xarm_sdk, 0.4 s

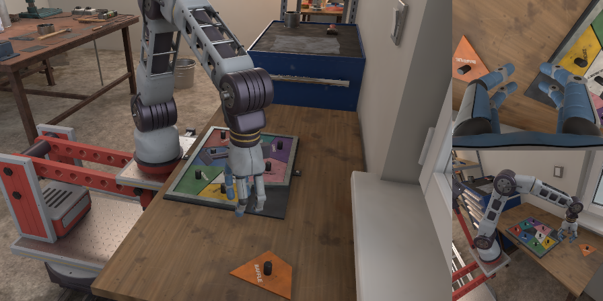R 711 -391 867, 0 1 -100, -52 85 1, 41, tips 18 -28 147, 18 28 147, -18 28 146, -18 -27 146. Base. Camera 838 -994 1352, -23 83 -50, 97 26 0
arm.set_servo_cartesian([711.3, -390.8, 867.5, 179.4, 0.2, -148.6])
arm.set_gripper_position(274)
arm.move_thumb(18.4, -28.4, 146.7)
arm.move_index(18.4, 28.3, 146.6)
arm.move_middle(-18.4, 27.9, 146.4)
arm.move_ring(-18.4, -27.2, 146.3)
base.move(0.0, 0.0, 0.0)

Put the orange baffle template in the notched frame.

arm.set_servo_cartesian([756.4, -488.5, 863.0, 179.4, 0.0, -153.7])
arm.move_index(18.4, 28.6, 146.5)
arm.move_middle(-18.4, 27.6, 146.5)
arm.move_ring(-18.4, -27.0, 146.2)
base.move(0.0, 0.2, 0.0)
